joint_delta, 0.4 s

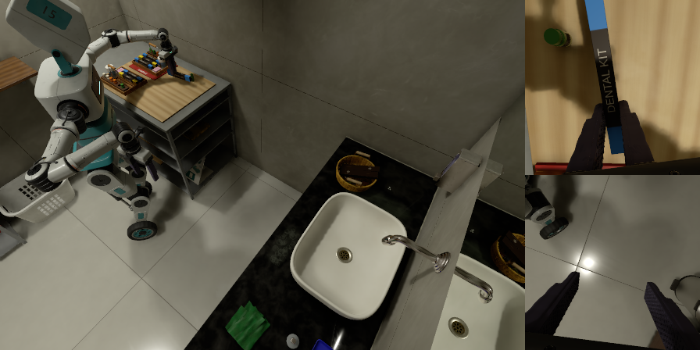R joints 76 105 -62 121 -79 100 -29, 278 -470 1033, 0 0 -100, 74 -67 0, 87. L joints 75 63 -76 72 -97 88 -38, 504 489 907, 0 0 -100, -72 -69 -1, 18. Torso joints 385. Base. Camera 516 -1318 2007, 20 56 -80, 94 -33 1

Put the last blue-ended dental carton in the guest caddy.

L475629524665527499855498 B500500500
